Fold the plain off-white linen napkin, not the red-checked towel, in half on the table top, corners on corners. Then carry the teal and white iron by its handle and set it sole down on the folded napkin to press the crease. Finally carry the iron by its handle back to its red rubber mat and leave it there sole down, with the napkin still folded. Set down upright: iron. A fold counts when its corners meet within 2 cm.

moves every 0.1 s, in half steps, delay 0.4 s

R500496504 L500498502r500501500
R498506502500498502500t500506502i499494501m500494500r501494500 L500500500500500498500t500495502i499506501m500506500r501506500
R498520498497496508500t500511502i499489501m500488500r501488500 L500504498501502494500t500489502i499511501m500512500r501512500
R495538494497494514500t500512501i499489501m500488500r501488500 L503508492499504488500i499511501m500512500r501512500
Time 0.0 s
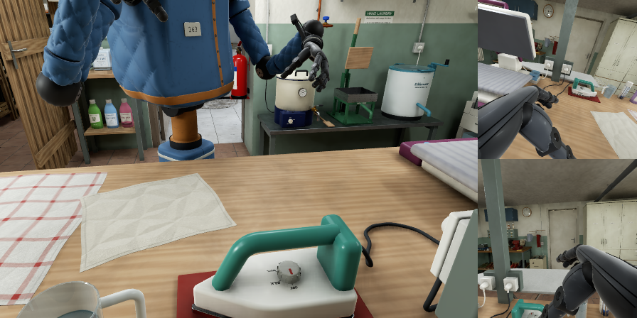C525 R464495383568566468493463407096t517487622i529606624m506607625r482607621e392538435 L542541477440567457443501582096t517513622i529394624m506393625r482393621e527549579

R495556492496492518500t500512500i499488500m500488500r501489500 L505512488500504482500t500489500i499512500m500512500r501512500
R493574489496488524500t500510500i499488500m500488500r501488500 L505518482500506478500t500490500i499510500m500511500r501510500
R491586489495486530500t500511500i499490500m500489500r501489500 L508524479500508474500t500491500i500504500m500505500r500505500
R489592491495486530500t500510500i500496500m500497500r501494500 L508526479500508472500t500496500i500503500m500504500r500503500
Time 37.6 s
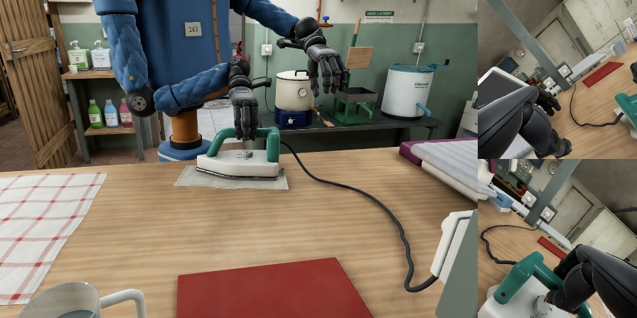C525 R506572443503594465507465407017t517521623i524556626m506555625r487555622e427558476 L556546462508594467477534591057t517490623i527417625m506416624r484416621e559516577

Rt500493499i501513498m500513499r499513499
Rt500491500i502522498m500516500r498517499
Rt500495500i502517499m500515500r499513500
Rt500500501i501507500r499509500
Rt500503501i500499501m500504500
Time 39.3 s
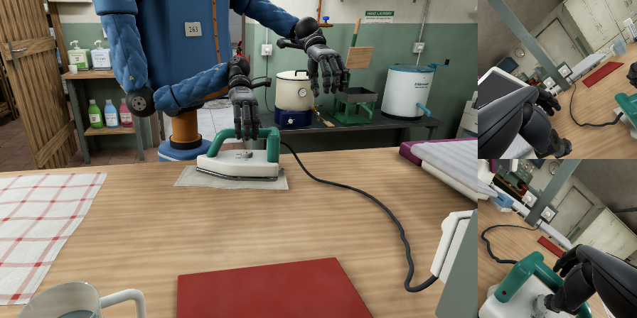C525 R506572443503594466507465406044t517516624i526577625m506577624r485577621e427558476 L556546462508594467477534591057t517490623i527417625m506416624r484416621e559516576

hold
Rt500504500i500495500m500496500r500496500
Rt500505500m500495500r500495500
Rt500505500i500495500m500495500
Rt500505500i500495500m500495500r500495500
Rt500504500i500495500m500495500r500495500
Rt500499500i500495500m500495500r500495500
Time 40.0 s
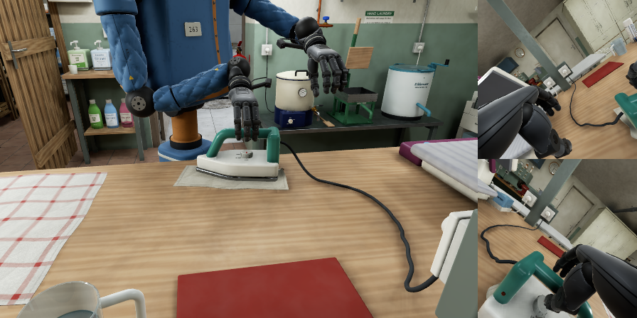C525 R506572443503594466507465406042t517517624i526576625m506576624r485576621e426558476 L556546462508594467477534591057t517490623i527417625m506416624r484416621e559516577

Ri500495500m500495500r500495500
Ri500495500m500495500r500495500
Ri499495500m500495500r500495500
Ri499495500m500495500r500495500
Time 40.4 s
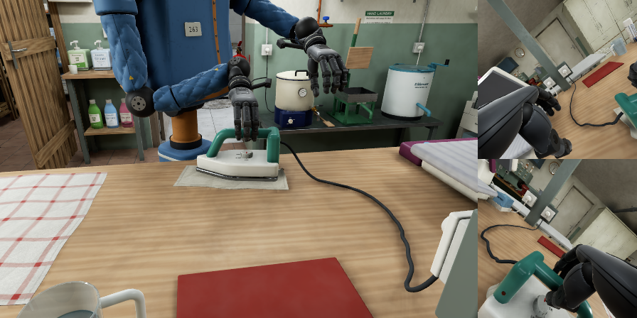C525 R506572443503594466507465406030t517522624i526569625m506569624r485570621e426558476 L556546462508594467477534591057t517490623i527417625m506416624r484416621e559516577

Ri499494500m500495500r500495500
Ri499494500m500495500r500495500
Ri499494500m500495500r500495500
Ri500499500m500495500r500495500
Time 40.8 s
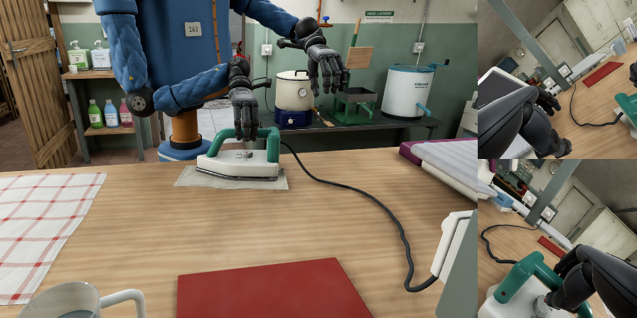C525 R506572443503594466507465406026t517520624i525563625m506563625r486564621e426558476 L556546462508594467477534591057t517490623i527417625m506416624r484416621e559516577

Rm500495500r500495500
Rt500508499i500494498m500499499r501493500
Rt501522495i499487495m500497497
Rt503533490i498481492m500493496r500495498
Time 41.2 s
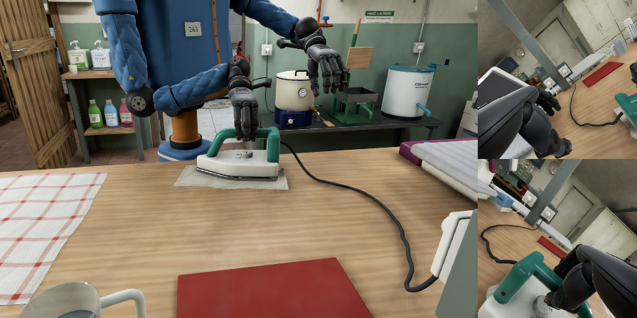C525 R506572443503594466507465406020t517520624i524557625m506557625r486557621e426558476 L556546462508594467477534591057t517490623i527417625m506416624r484416621e559516577

R498494502t504536487i498479490m500491495r501493496
R500486502t504535487i498478490m500490495r501492496
R500470500500500500500i498478490r501493497
R500444496t503535487m500491496
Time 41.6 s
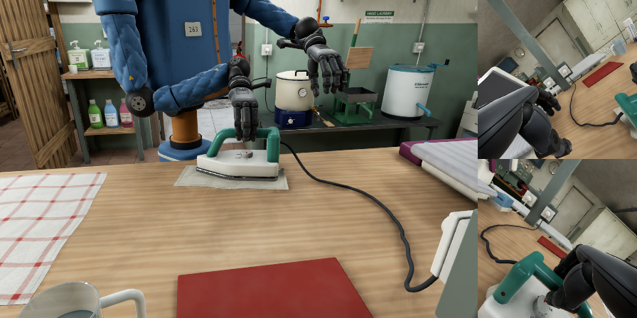C525 R506572443503594466507466406016t517522624i524556625m506554624r487552622e426558475 L556546461508594467477534591057t517490623i527417625m506416624r484416621e559516577

R501426484502498500500i498477489m500492496r500495498
R504436456
R506456428500496500500e516488449
R508476408e505488442
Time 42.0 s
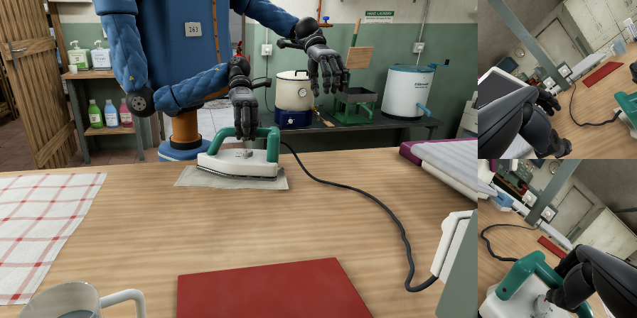C525 R506571443503594466507466406013t518524623i524556625m506553623r487550621e427558476 L556546461508594467477534591057t517490623i527417625m506416624r484416621e559516577

R508488402500494500500e501486444
R508492402500494500500e501486446
R508490402500494500500e502482448
R508490402e504480448
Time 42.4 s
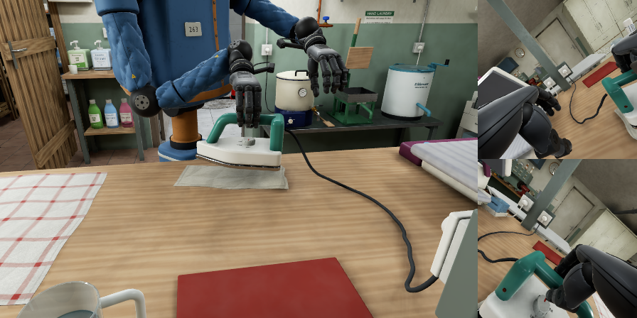C525 R507560433503594466509466406013t518524623i524556625m506553624r487551621e431556469 L556546462508594467477534591057t517490623i527417625m506416624r484416621e559516577

R510490401500496498500
R510490401500494498500
R508490402t501535487r500494497
R508490402500496500500
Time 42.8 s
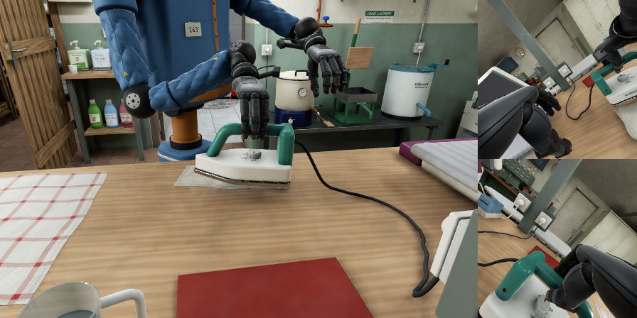C525 R509560411504594466512466407013t518524623i524556625m506553624r487551621e431553458 L556546461508594467477534591057t517490623i527417625m506416624r484416621e559516577

R508490400500494500500
R508488400
R508488402498496498500
R510488403498494498500e524452452
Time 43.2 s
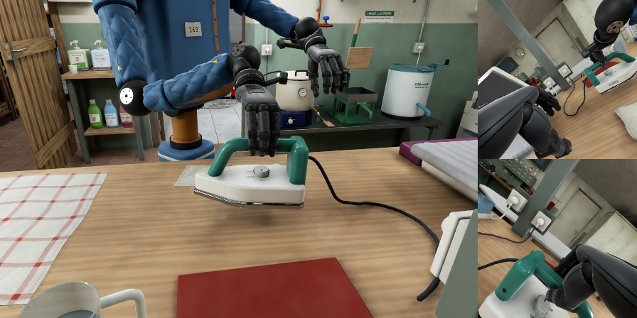C525 R512560388505594467515467407013t518524623i524556625m506553624r487551621e433548447 L556546461508594467477534591057t517490623i527417625m506416624r484416621e559516577

R510488401500494500500i498477490m500493497r501493496e530446450
R508486400500496500500e538440455
R508490408498496500500e543438462
R507498420e545436468
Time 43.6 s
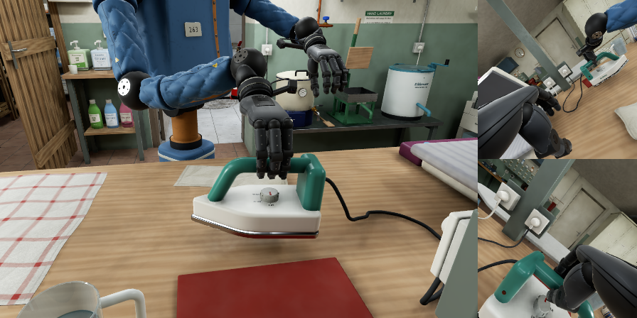C525 R515561366506594467518467407013t517524623i524555625m506553624r487551621e437541438 L556546461508594467477534591057t517490623i527417625m506416624r484416621e559516577

R506508434498496500500
R504520458
R502530482
R500530500
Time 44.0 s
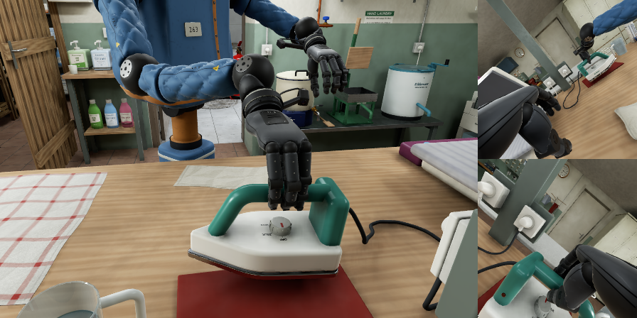C525 R517561344507594468521467408013t516524623i524555626m506553624r487552621e444529429 L556546461508594467477534591057t517490623i527417625m506416624r484416621e559516577

R499518506
R499510506
R499514508502500500500
R499510510t505534487
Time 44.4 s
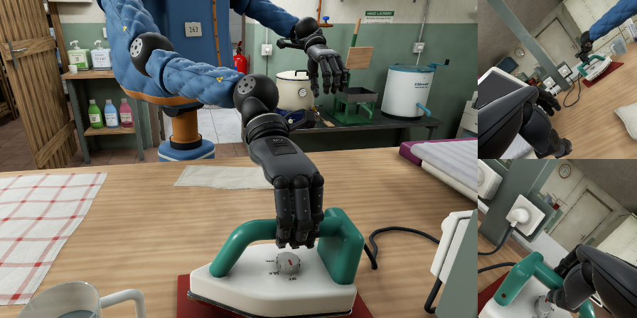C525 R519568333507594467523467409013t516524623i524555626m506553624r487552621e452519425 L555546461508594467477534591057t517490623i527417625m506416624r484416621e559516577

hold
R497506510
hold
hold
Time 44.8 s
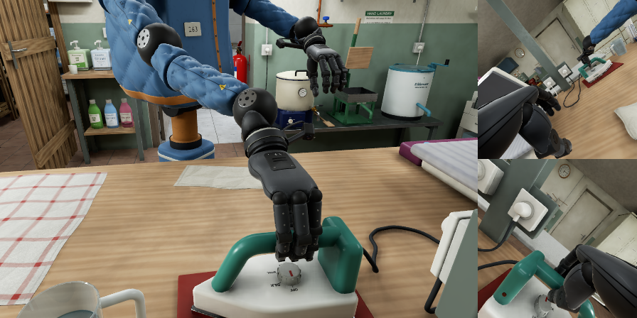C525 R519572332509594467522466409010t515526623i524554625m506552624r487552621e457514426 L555546462508594467477534591057t517490623i527417625m506416624r484416621e559516577

hold
Rt506531489i498479490m500497499
hold
hold
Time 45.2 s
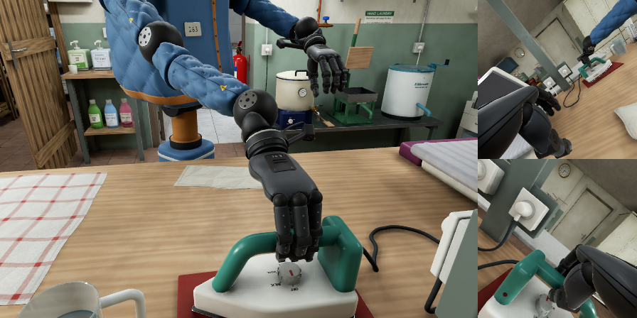C525 R519572333509594467522466409008t515527622i524553625m506550623r487551621e457514426 L555546461508594467477534591057t517490623i527417625m506416624r484416621e559516577

hold
Rt507532488
R496502506
hold
L494500499t500502500i500498500m500498500r500498500
L482508495502502500500
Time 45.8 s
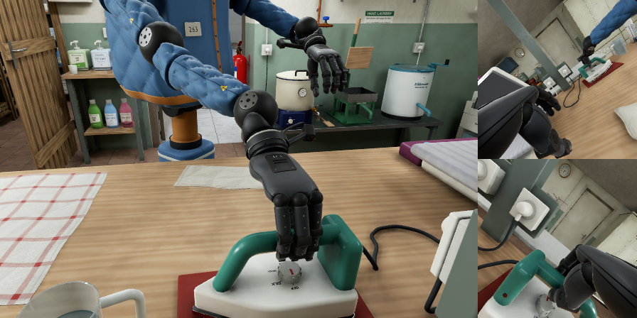C525 R519573333509594467523466409007t515527622i524552624m506549623r487550620e457514426 L555546461508594467477534591057t517490623i527417625m506416624r484416621e559516577

L467520487506506501500t500502500
Rt506531489m500500499r500494497 L452532478510512499500
L436542469512516499500
L427550464514516499500
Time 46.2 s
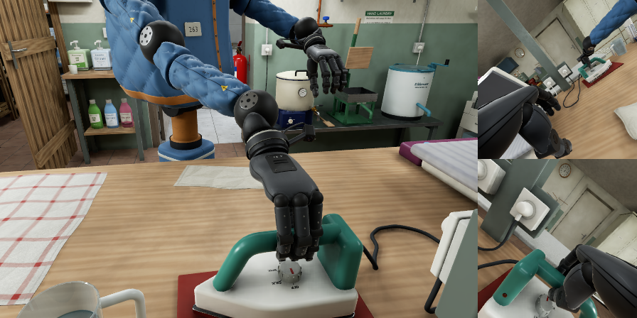C525 R519573333508594467523466409005t516528622i524552624m506549623r487549620e457514426 L555547461508594467477534591059t517491624i527416625m506415624r484415621e559517576

L419554463514516501500
L417554463514518501500
L419554463514518499500e466504433
L421554461514518499500
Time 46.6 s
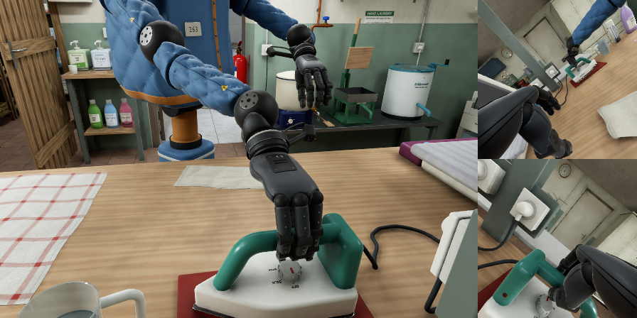C525 R519573333508594467523466409005t516528622i524552624m506549622r487549620e457514426 L545554456506596473484528595061t517492624i527415625m506415624r484415621e557519569

L419554461514518501500
L417554463514518501500
L423554465514518501500
Ri498480490m500500501 L430558468512516501500
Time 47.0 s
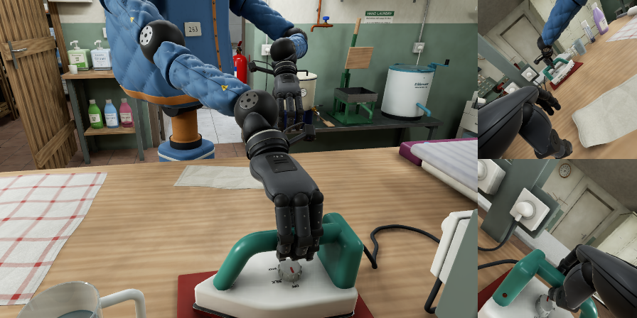C525 R519573333509594467523466409005t516529622i524552624m506549622r487549620e457514426 L525568447502599485499515599061t517492624i527415625m506415624r484414621e549521554

L444558475508512499500
Rm500496497 L465556487504508498500
L486552497502504500500
L498540500
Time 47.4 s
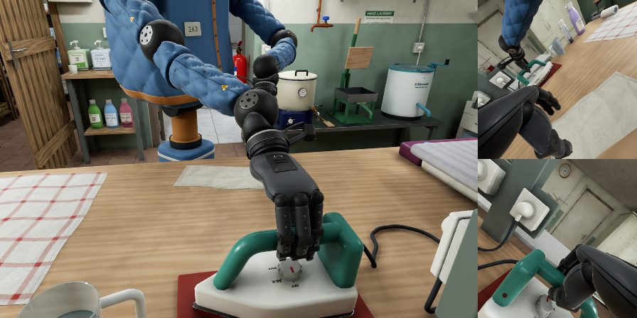C525 R519573333509594467523466409005t517529622i524552624m506549622r487549620e458514426 L508581438500600496513504599061t517492624i527415625m506415624r484414621e538522539

L500526502
L500512504
hold
L500496502
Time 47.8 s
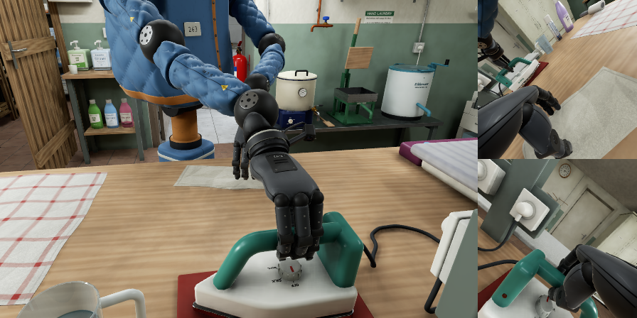C525 R519572333509594467523466409003t517529622i524551624m506547621r487548620e458513426 L502594435500600500518500598061t517492624i527415625m506414624r484414621e527525532

hold
hold
hold
hold
hold
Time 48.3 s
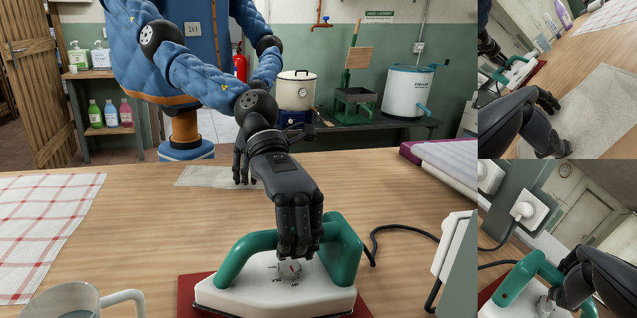C525 R519572333509594467523466409003t517529622i524551624m506547621r487548619e458513426 L502596435500600499518501598061t517492624i527415625m506414624r484414621e524526531

hold
L502498502
L502502504
L500504504
L500504502
L500506504
hold
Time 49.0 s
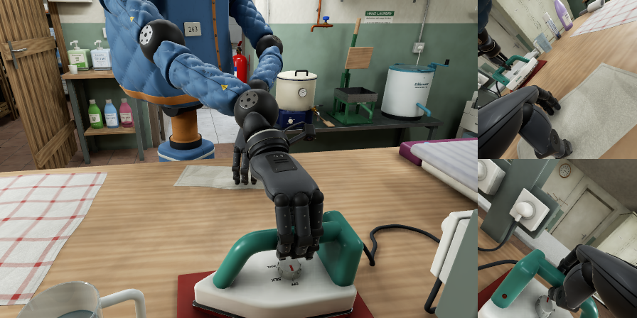C525 R519572333509594467523466409003t517530622i524551624m506547621r487548619e458513426 L502596435500600499518501598061t517492624i527415625m506414624r484414621e524526531

hold
Lm500499501
L496506504i500499500
L486504503m500498501
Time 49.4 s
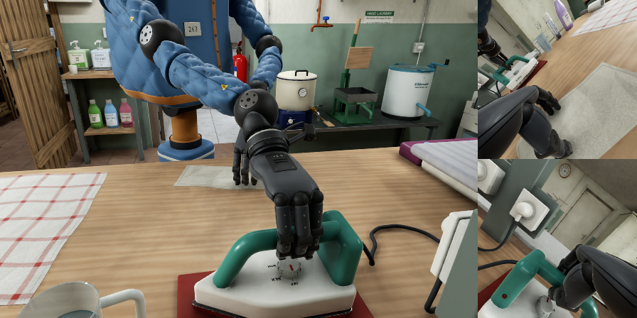C525 R519572333509594467523466409003t517530622i524551624m506547621r487548619e458513426 L502597435500600499518501598061t517493623i527415624m506415624r484414621e524526531

L470504501
L456504498i500498501
L444504497m500498501
L438506497
L438506497
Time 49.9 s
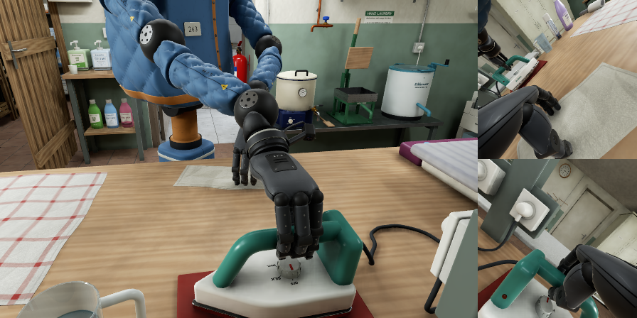C525 R519572333509594467523466409002t517530622i524551624m506547621r487548619e458513426 L501597435500600499518501598061t516493623i527415624m506415624r484414621e523526531

L446506497t501499500
Rt506528490r500495497 L468504501i500500499e483494487
L480506504e495486486
L478506502
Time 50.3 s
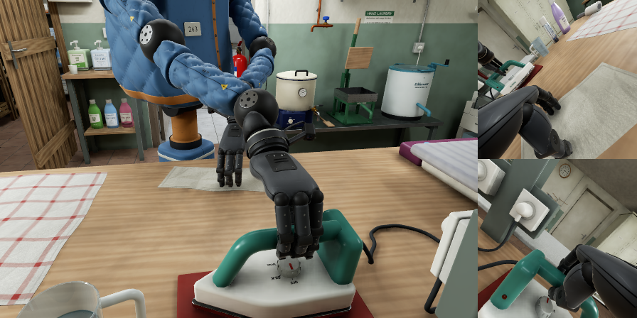C525 R519572333509594467523466409002t517530622i524551624m506547621r487548619e458513426 L490597433500600498518502598062t516492623i527414625m506414625r484414621e518528528

L474504502e488482481
L478504502
Lt501500500i500501500
L498504506
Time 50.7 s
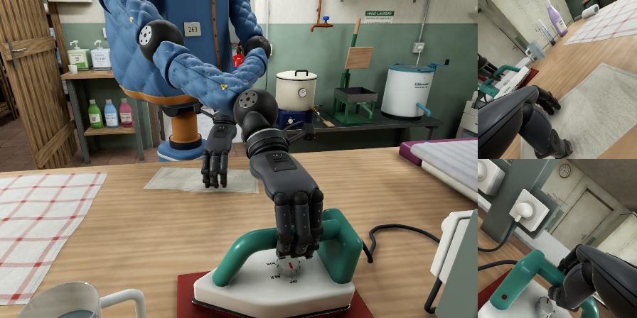C525 R519572333509594467523466409002t517530622i524550624m506547621r487548619e457514426 L482597432500600498518502598061t517492623i527414625m506414625r484414621e514526526

hold
hold
hold
hold
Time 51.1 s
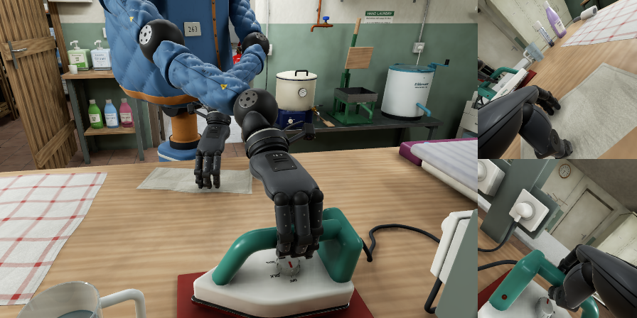C525 R519572333509594467523466409001t518531622i524550623m506547620r487547619e458513426 L478597431500600498518501598061t517492623i527414624m506415625r484414621e512524523

hold
Lt500501501
hold
Rm500500501
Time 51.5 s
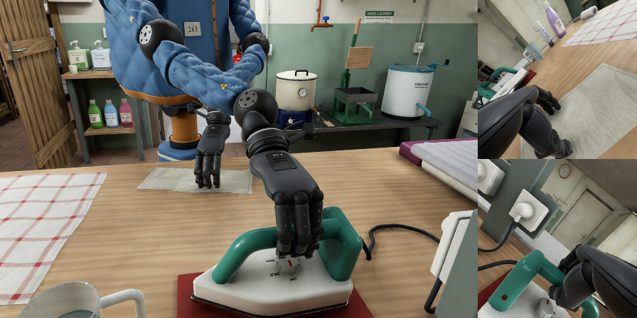C525 R519572333509594467523466409001t518531621i524550623m506546620r487547619e458513426 L478597431500600498518502598061t517492623i527415624m506414625r484414621e512524523

Rt504525491
Rm500499499 Li500502500m500500499r500502500
Lt500497499i500504500m500502499r501506500
Lt500492499i500506500m500503500
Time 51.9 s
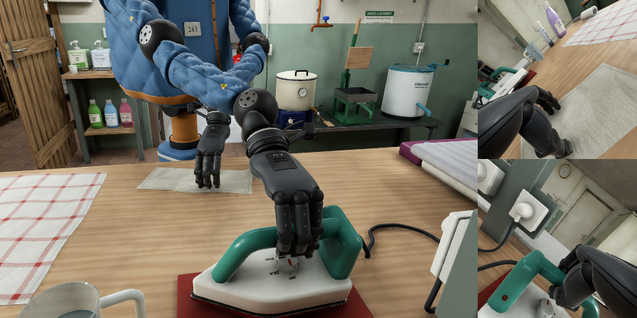C525 R519572333509594467523466409000t518532621i524550623m506546620r487547619e458513426 L478597431500600499518501598061t517492624i527415624m506414625r484414621e512524523

Lt501491499i500506500m500504500
Lt501493500m500504500r500504500
Lt500497500i500505500m500504500r500505500
Lt500499500m500504500r500505500
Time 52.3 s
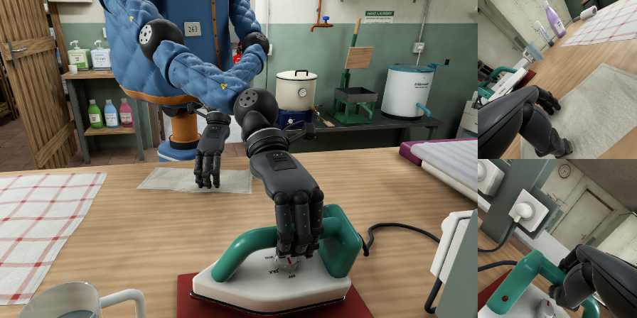C525 R519572333509594467523466409000t518532621i524550623m506545620r487547618e458513426 L478597431500600499518501598059t516491624i527416624m506415624r484417621e512524523

Lr500504500
Lr500503500
Lt501500500m500502500
Lr500502500
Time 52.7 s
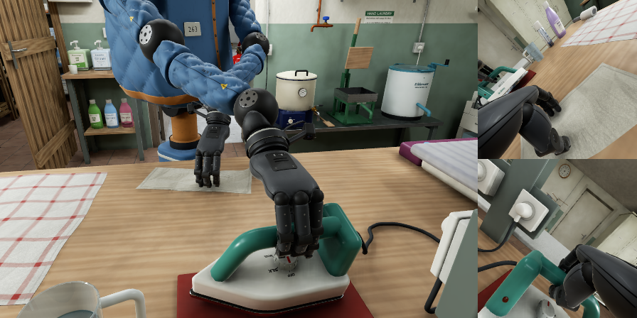C525 R519572333509594467523466409000t518533621i524550623m506545619r487547618e458513426 L478597431500600499518501598049t517485624i527421624m506419624r485423621e512524523

hold
hold
hold
Rt503522492m500500501r500498499
